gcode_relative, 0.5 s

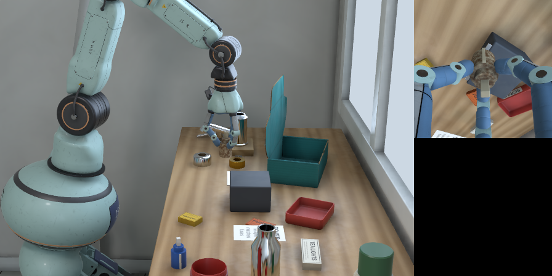R 357 -102 166, 1 0 -100, 100 -5 1, 27, tips 0 -21 144, 20 12 145, -18 11 145. Base. Camera 225 -1808 749, 5 95 -32, 100 -5 0

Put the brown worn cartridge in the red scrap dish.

G91 G1 X85.4 Y-79.3 Z-14.3 A0.2 B-0.1 C-16.2 S28.4
